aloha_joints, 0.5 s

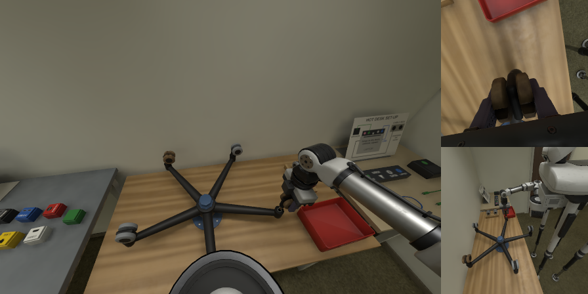R joints 101 101 -87 130 101 -86 108, 539 -211 907, 0 1 -100, -98 -18 0, 44. Torso joints 601. Base. Camera 254 8 1401, 75 7 -66, 9 -100 0
[1.763, 1.757, -1.514, 2.260, 1.760, -1.493, 1.885, 0.40, 0.601, 0.000, 0.000, 0.000]

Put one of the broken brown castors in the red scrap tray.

[1.798, 1.747, -1.473, 2.176, 1.842, -1.527, 1.836, 0.31, 0.601, 0.000, 0.000, -0.001]
